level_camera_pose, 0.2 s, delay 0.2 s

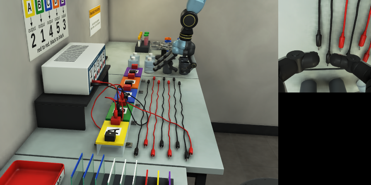R 215 478 1401, -8 99 12, -99 -9 9, 15, tips 0 -20 158, 30 122 159, 0 18 160, -30 125 157. Base. Camera 550, 1 39 92, 100 -2 0
R554619600492599512401491509015t500500500i500500500m500500500r500500500 B500500500

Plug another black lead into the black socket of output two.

R554622600492599512401491509015t500499500i500504496m500501500r500499500
